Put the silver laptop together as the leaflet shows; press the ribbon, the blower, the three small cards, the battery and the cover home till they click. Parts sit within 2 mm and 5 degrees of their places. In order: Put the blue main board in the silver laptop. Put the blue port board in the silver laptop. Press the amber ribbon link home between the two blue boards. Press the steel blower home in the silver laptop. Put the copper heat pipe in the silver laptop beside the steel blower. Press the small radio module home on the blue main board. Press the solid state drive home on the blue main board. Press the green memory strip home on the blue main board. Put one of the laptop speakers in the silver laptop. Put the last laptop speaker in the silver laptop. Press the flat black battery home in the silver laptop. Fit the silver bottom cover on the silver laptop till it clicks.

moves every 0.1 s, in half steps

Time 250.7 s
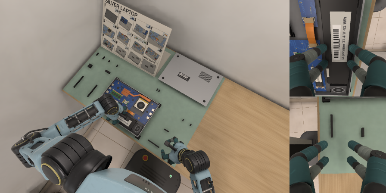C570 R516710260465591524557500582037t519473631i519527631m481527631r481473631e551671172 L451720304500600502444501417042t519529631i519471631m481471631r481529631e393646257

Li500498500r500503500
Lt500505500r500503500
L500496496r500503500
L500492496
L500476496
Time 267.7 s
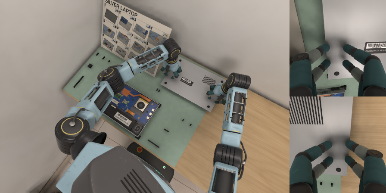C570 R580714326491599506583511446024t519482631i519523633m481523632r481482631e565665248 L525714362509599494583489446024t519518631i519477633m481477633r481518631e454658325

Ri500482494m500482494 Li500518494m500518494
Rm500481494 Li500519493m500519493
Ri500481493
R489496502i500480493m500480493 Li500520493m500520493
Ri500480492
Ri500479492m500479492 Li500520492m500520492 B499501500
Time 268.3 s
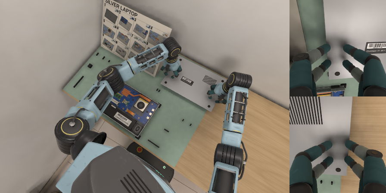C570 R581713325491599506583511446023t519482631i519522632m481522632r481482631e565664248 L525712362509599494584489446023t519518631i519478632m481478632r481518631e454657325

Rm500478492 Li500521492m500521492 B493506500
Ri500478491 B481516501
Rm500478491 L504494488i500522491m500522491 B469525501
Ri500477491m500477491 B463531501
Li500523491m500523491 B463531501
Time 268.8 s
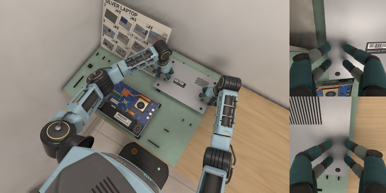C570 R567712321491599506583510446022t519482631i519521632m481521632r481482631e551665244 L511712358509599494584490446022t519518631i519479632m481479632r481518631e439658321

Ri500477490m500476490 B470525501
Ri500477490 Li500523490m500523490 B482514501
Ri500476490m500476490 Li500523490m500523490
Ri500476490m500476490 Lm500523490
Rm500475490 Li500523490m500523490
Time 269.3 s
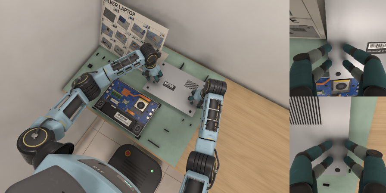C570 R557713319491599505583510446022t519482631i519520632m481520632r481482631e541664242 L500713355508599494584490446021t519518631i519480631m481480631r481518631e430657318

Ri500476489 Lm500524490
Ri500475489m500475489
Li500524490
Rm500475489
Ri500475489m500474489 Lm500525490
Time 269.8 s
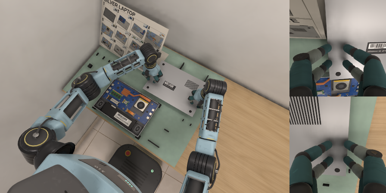C570 R556712319492599505584510446021t519482631i519519631m481520631r481482631e541664242 L499712355509599494584490447021t519518631i519481631m481480631r481518631e429657318

hold
Li500525489
Ri500475488 Lm500526489
Ri500474488m500474488
hold
R483496504m500474488 L513496487i500526489
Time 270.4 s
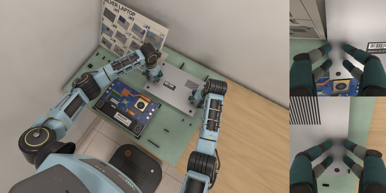C570 R557713319492600505584510446020t519482631i519519631m481519631r481482631e541664241 L499713355508599494584490446021t519518631i519481631m481481631r481518631e429657318

R477496498 L506496480m500526489
R468496487 L497494469
R451496468i500474488m500473488 L480494451m500527488
R434494450503500505500 L466494432
R417496434 L448494419497504495500
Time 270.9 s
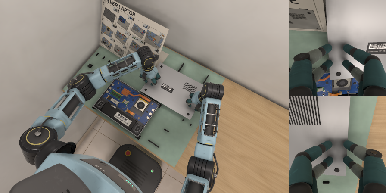C570 R552712313492600506583510446020t519482631i519519631m481519631r481482631e540671236 L495712350508600495584490446020t519518631i519481631m481481631r481518631e421661318

R404496429502502506500 L435494414i500526488
R388498429 L417498416
R377500434i500473487m500472487 L405500423
R370500453 L396504438496502498500e387494483
R369500475503498505500i500467486m500466485 L393506455m500520490
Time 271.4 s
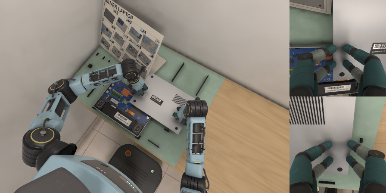C570 R533713296492600506582510443030t519482631i519528633m481528634r481482631e534685222 L477711335510599496583489445010t519518631i519492628m481491628r481518631e398664316

R372500494i500462484m500462483 L395510470i500513493m500515492
R389506493i500488495m500492496e460516497 L396510486i500493504m500494503
R405506485i500514507m500516507 L405504485i500481509m500481508
R413504480i500522510m500522510 L412502481i500480509m500479509
R416502480m500517507 L414502481i500485505m500485505
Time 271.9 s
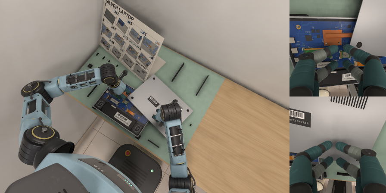C570 R510713295491599507583512445005t519482631i519504626m481504626r481482631e524689221 L457713331511599494583488445009t519518631i519493628m481493627r481518631e376657311

R419504485i500510503m500510503 L418504487
R434502490 L432504491m500496501
R455502493i500503501 L452502493
R478500495 L477498494
R492500495
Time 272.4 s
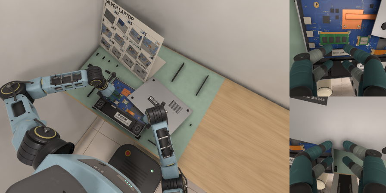C570 R496714293490599507583512445019t519482631i519517631m481517631r481482631e518690221 L442714329511599494582488445020t519518631i519482631m481482631r481518631e365647307

hold
hold
hold
R501494497 L499492498
R501486497e508494509 L499484498
R501472497e528486518 L501470497
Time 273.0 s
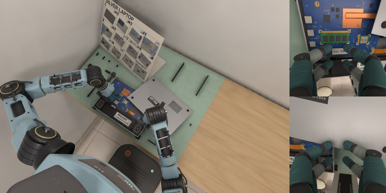C570 R495713293490599507583512445019t519482631i519518631m481518631r481482631e518690221 L442713329510599494582488445020t519518631i519482631m481482631r481518631e365646307

R502464499e550478525 L503460498
R509466496498502501500e556474524 L514464503498502501500
R518474495497504502500e551478517 L528476506497504502500
R536488496496506505500e540486503 L548492512495508503500
R552500495494508506500 L564504518494510506500
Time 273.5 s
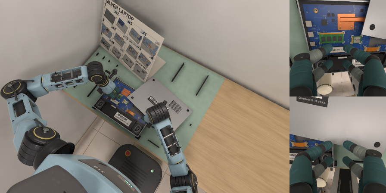C570 R498707293489599506581512443019t519482631i519518631m481518631r481482631e528686225 L445707330509599492582488443020t519518631i519482631m481482631r481518631e369649309

R565508494493510507500 L576510522493512507500
R571512492493512507500 L579510523493512507500
R574514493493512507500 L581510522494512506500
R574514493493514507500 L579510523494512506500
R574514493493514507500 L579510523494512506500
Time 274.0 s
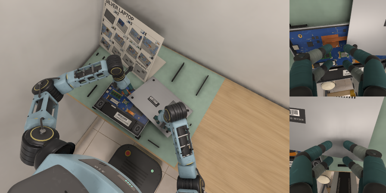C570 R513710292484599502575513436019t519482631i519518631m481518631r481482631e534686221 L462710336503599485577488437020t519518631i519482631m481482631r481518631e389661315

R574512493493514507500 L579510523494512506500
R571512492493512507500e540486491 L579510523494512506500
R565510494494510506500e547480491 L573508522496512505500
R551508494495508503500e543478493 L557506515498510504500
R536504496497506502500e531482497 L540504510498506501500
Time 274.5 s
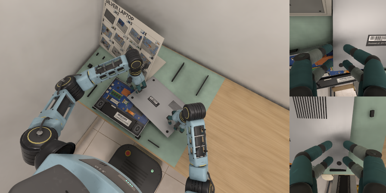C570 R527712291479598498569514429019t519482631i519518631m481518631r481482631e541683219 L478712340497598479571488431020t519518631i519482631m481482631r481518631e411662318

R518502495e518490498 L519502504
Re510494501
hold
hold
hold
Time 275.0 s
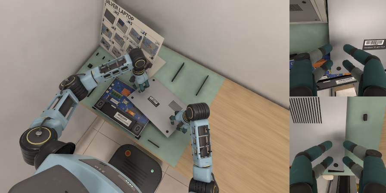C570 R530713290478598498568513428019t519482631i519518631m481518631r481482631e544682218 L481712341497598479571488430020t519518631i519482631m481482631r481518631e414662319

R499512498498500501500 L497512499
R499522498497500499500 L494524499498500501500
R499524498 L493528497
R498520497 L495524496
R496512498 L497516495
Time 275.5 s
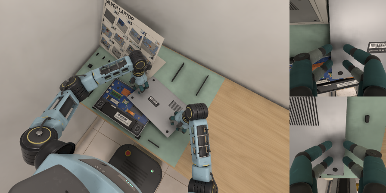C570 R529717290479598496568512427019t519482631i519518631m481518631r481482631e543682218 L480717341496598478571487430020t519518631i519482631m481482631r481518631e414663318

R496508498500500500500 L498510494
R494502502 L502504492
R492500505 L506502491
R489500509 L511500488
R488500510i500499500 L512500485
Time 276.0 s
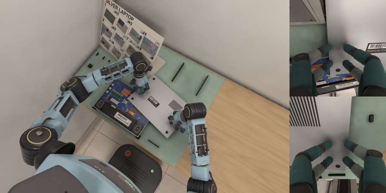C570 R528717291479598496568512427022t519482631i519521631m481518631r481482631e542682219 L481718340496598479571488431023t519518631i519479631m481482631r481518631e414664317

R489502509 L510502486i500503500
R490502507i500495499 L508504490
Ri500492499 L505504492i500507499
Ri500490498 Li500509499
R497502502i500488498 L503502493i500511498
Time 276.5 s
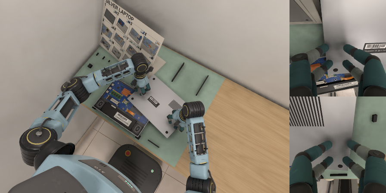C570 R527717292479598496568511427027t519482631i519526632m481518631r481482631e542682221 L482717339496598480571488431026t519518631i519475632m481482631r481518631e415664317

R498500501i500486497 L501498494i500512498
R497498499i500484497 L502494492499500498500i500513497
R497494499503498501500i500483496 L500490488502500496500i500515497
R498486494508496497500i500482496 L499484479507498493500i500516496
R500478488512494492500i500481495 L497478473510496489500i500518495e462498501
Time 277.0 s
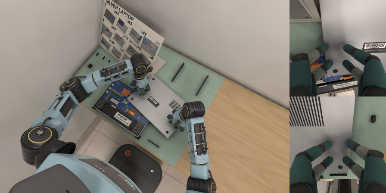C570 R527716292481598497568512428026t519482631i519525633m481518631r481482631e542682220 L481716338498598482572489431028t519518631i519474633m481482631r481518631e413664317

R498472482516492487500i500480494 L497474469512494485500i500520494
R500472481517492486500i500479493 L497474466512494485500i500521494
R501474483516492487500i500478493 L498476468510494486500i500522493
R500478486512492490500i500477492 L499480472510496489500i500523492
R497486492508494495500i500476491 L500486478505498492500i500524491
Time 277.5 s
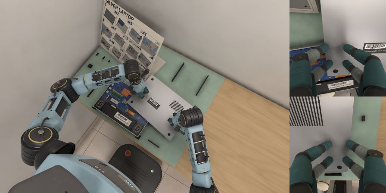C570 R529711289490599506573512433025t519482631i519524633m481518631r481482631e544683214 L480711332507599492574489434027t519518631i519475633m481482631r481518631e403664317

Ri500476491 Li500526491
R496496500i500475490 Li500526490
Ri500474490 Li500527490
Ri500473489 Li500528489
Ri500472489 Li500529488
R492498498501496502500i500472488 L500496486499500498500i500530488
R488498493499494503500i500471487 L493496478497498499500i500531487
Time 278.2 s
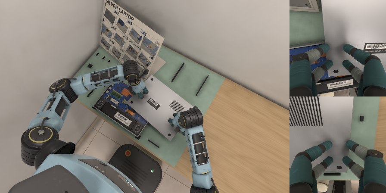C570 R529711288491599507573511433025t519482631i519523632m481518631r481482631e545683214 L480711332508599492575489434025t519518631i519476632m481482631r481518631e402664316

R481496486499490506500i500470487 L481496463494494502500
R474494479495486508500i500470486e511494498 L471496447492490503500i500532486
R469494475494482509500i500469486e519488497 L462496437489488505500i500532485
R467496474492482510500e526482500 L458496434489486505500i500533484
R459498481494484509500i500468485e522482508 L454496447489488505500i500534484
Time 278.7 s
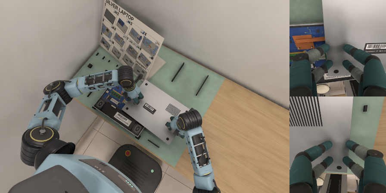C570 R525710283487599501578511439024t519482631i519523632m481518631r481482631e548681212 L472710323505599488580489441025t519518631i519477632m481482631r481518631e395665315

R451500494495486508500i500467484e515482516 L451498465492492503500
R440502510e504484528 L446502487494496502500i500535483
R433504522i500466483e489490538 L444504505
R429504529i500465482 L443504518i500535482
R428504532 L443506522i500536481
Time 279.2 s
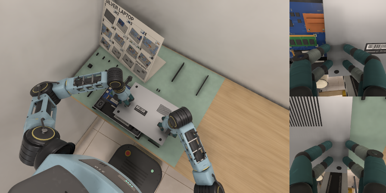C570 R514711285485599497581510443023t519482631i519522632m481518631r481482631e548679218 L459711322503599486584490446024t519518631i519478632m481482631r481518631e383661312

R426506533i500464481 L444506524
R426506533 L445506521i500537480
R428506532i500464481 L446506520
R431504530i500463480 L450504518i500537480
R444502524 L462504515i500538479
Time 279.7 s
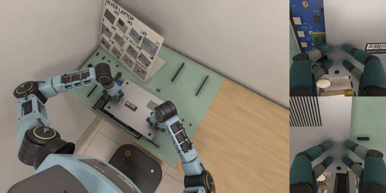C570 R501713291485599497581510443023t519482631i519522632m481518631r481482631e540680226 L446713328503599486584490446023t519518631i519479632m481482631r481518631e372654309

R457500518i500462479 L477502508
L493500500
R482498505503498505500i500461479 Li500538479
hold
R489496502 Li500539478
Ri500461478
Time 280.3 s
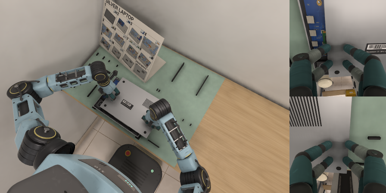C570 R497714293485599497581511442023t519482631i519521632m481518631r481482631e537680228 L441713331503599486584490446023t519518631i519479632m481482631r481518631e370651308

R488496503 L508498490
R481498503 L502498492
R470500505506496501500 L493500493500504496500
R462502508 L482502495501504494500
R456502509507498500500 L476504496502502492500
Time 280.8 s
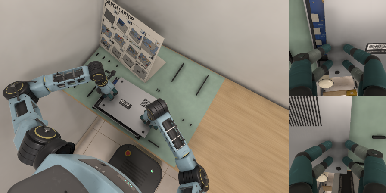C570 R494714294486599498581510443023t519482631i519521632m481518631r481482631e536680229 L438714331503599487583490446023t519518631i519479632m481482631r481518631e368649308

R452502510 L472504497502502492500
R451502508508498502500 L472504497
R453502509 L476504496501504494500
R459502507507496503500e484498513 L482504495
R471502507e490496511 L491504494
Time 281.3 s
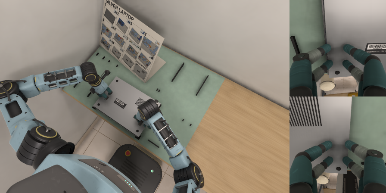C570 R486715295487599500581511443023t519482631i519521632m481518631r481482631e531680231 L431715333505599489583490446022t519518631i519479632m481482631r481518631e362642305

R482504505 L502504492500502496500
R488506503504498502500 L508506490
R489506502 L511506488
R488502500 L511504488
R487500499 L509502487
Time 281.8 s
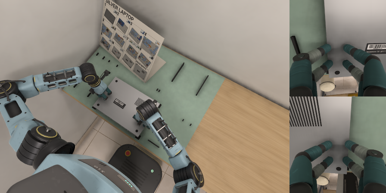C570 R485717295488599501581510443023t519482631i519521632m481518631r481482631e531680232 L430717333505599490583490446022t519518631i519479632m481482631r481518631e362641305

R487498499 L507500486
R487498499
R488498500502498506500 L511498488494504499500
R492498503498498508500 L512500490493504500500
hold
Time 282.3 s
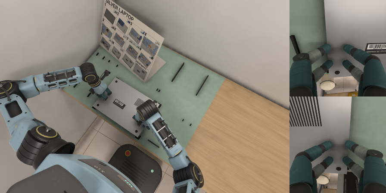C570 R485717295486599499581511442023t519482631i519521632m481518631r481482631e531681231 L430717332504599488583490446022t519518631i519479632m481482631r481518631e362642305

R491496504
R489496502 L512498490
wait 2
R491498501 L511500491
R493500500 L509502492
R493502500 L509504492
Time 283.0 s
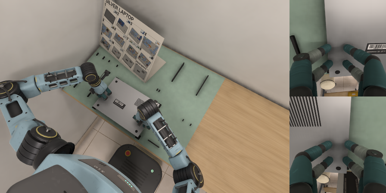C570 R485717295486599499581511442022t519482631i519520631m481518631r481482631e531680231 L429717333504599487583490446021t519518631i519480632m481482631r481518631e362642305

R493504500 L509504492
R492506503i500462479 L511506491
R492506503 L511508491i500537479
R489506502
hold
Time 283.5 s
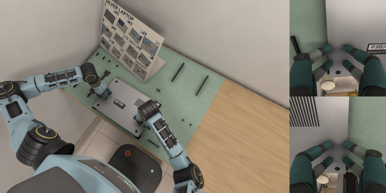C570 R486718295487599499581510442019t519482631i519518630m481518631r481482631e531681231 L429718333504599488583490446020t519518631i519481631m481482631r481518631e362643305

Ri500464480
R489502505 L511504488
R489498505 L511498488
R489494505i500465481 L512494490
R491492504
hold
L511494488
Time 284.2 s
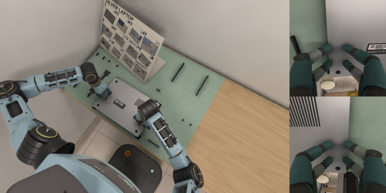C570 R486718295486599499581511442021t519482631i519519631m481518631r481482631e531681231 L429718333504599487583490446020t519518631i519481631m481482631r481518631e362643305

hold
hold
R494494499t500493500i500469483m500507500r500493500 L506494491t500507500i500531482m500493500r500506500
R500494496t500481500i500481489m500519500r500481500 L502494496t500518500i500520488m500481500r500518500
R505492492t500481500i500486491m500519500r500481500 L497492499t500519500i500515490m500481500r500519500
R508490490i500490492 L492490503i500511492
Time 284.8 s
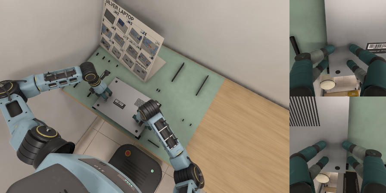C570 R486717295485599500581512443026t519467631i519509626m481531631r481469631e532681230 L429717333505599486583488445023t519532631i519493625m481469631r481531631e362642305

R511486488i500517503m500507500r500493500 L487484506i500480505
R514480489500498500500i500528507 L488476508i500470508
R523478488i500527506 L488468515503500498500i500472507
R536482482502500499500i500518503 L485464524505500497500i500482503
R557488470505500497500 L479458537508500495500
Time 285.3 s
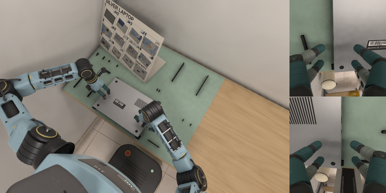C570 R490713292485599500582513444055t519462631i519533630m481538631r481463631e535681228 L426712336506599488582488445056t519538631i519466631m481463631r481537631e360637304

R575490461507500496500e556498454 L475454547510500493500
R589490457507500496500 L478460540510500493500
R594488454504500495500 L485472529
R594488454504500495500
R586490456504500495500 L496492505
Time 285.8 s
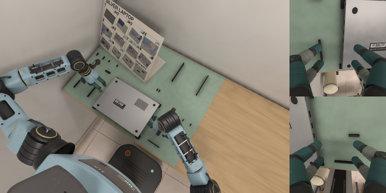C570 R508711284488599505582513444059t519462631i519537631m481538631r481462631e547680216 L423705344510599493582488444059t519538631i519463631m481462631r481538631e358631303

R568492466
R547494477503500498500
R525496487
R510500493 L501500497
hold
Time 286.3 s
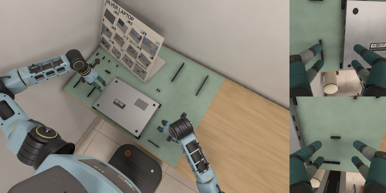C570 R518710279489599507582513444059t519462631i519537631m481538631r481462631e553679208 L422705344510599493582488444059t519538631i519463631m481462631r481538631e358631303

hold
hold
L510500505506500498500t500494500i500506500m500506500r500494500
L523504514511498495500t500488500i500512500m500512500r500488500
L547508529521498491500t500488500i500512500m500512500r500488500
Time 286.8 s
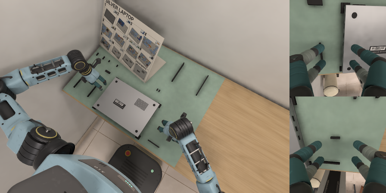C570 R518710279489599507582513444059t519462631i519537631m481538631r481462631e553679208 L425706346511599497582489444045t519530631i519469631m481469631r481531631e359632303

L568514542530498488500t500498500i500502500m500502500r500498500
L584518553538498485500t500492498i500514497m500513497r500486497
L590520559542496485500t500496500i500504500m500505500r500496500
L594518561542496485500t500490498i500516496m500516496r500484496
L593518559542496485500t500499501i500499501m500499501r500501501
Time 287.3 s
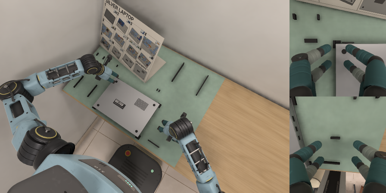C570 R518710279489599507582513444059t519462631i519537631m481538631r481462631e553679208 L443710359521595523582495444022t519521630i519482630m481482629r481518629e365646307

L588520555540498484500t500501501e547562515
L577522550535498484500
L558530541525500491500
L541536533516500495500
L527540528508500497500
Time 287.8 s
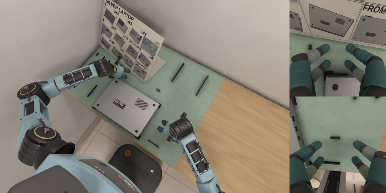C570 R518710279489599507582513444059t519462631i519537631m481538631r481462631e553679208 L457716369527587540583500444029t519523631i519478631m481477631r481523631e375658309

L522536524
L519524519
L520512516
L521502515
L523500514
